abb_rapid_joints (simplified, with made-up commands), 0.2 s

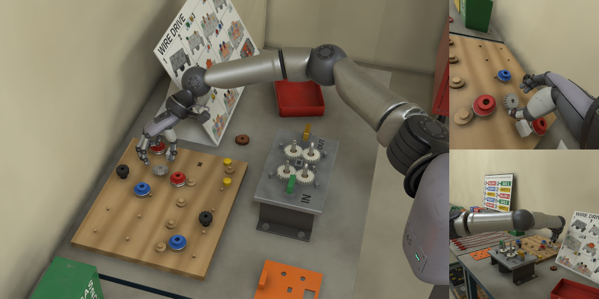R joints 107 72 56 66 -42 -42 -27, 559 -415 59, 4 32 -95, 99 8 7, 45, tips 12 11 105, 20 68 105, 5 68 105, -8 34 55. Torso joints 694. Base. Camera 575 604 1075, -12 -71 -70, -99 16 1
MoveAbsJ [106.8,71.9,55.9,66.3,-42.4,-42.4,-26.9], v10, fine, tool0;
g_MoveTo 44.6;
Set_thumb [12.3,10.6,104.5];
Set_index [19.8,68.0,105.3];
Set_middle [5.1,67.7,105.2];
Set_ring [-8.3,34.0,55.3];
Set_torso [693.9];
Set_base [0.0,0.0,0.0];

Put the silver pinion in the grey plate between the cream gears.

MoveAbsJ [105.6,71.8,56.0,66.3,-41.6,-41.6,-27.8], v30, fine, tool0;
g_MoveTo 38.2;
Set_thumb [12.4,15.6,104.5];
Set_index [19.8,66.1,105.3];
Set_middle [5.1,65.7,105.2];
Set_ring [-8.3,34.0,54.7];
Set_base [-0.1,0.1,0.0];
